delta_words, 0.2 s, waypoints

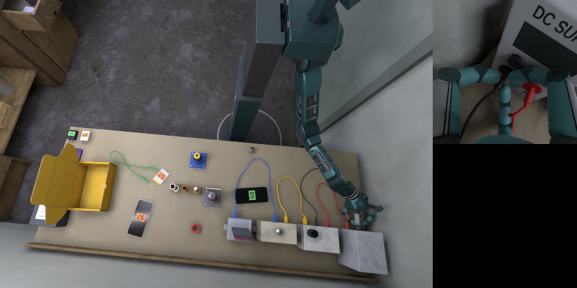R 654 1022 -67, 21 44 -87, -98 16 -15, 15, tips 0 -17 136, 13 7 136, -14 8 137. Base. Camera 1072, 1 95 30, 100 -1 0

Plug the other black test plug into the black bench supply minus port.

R right 1 down 3 away 2 tipnear 6 ccw 1 tipleft 7 open 6t500498500i503502501m498501500 B501500499
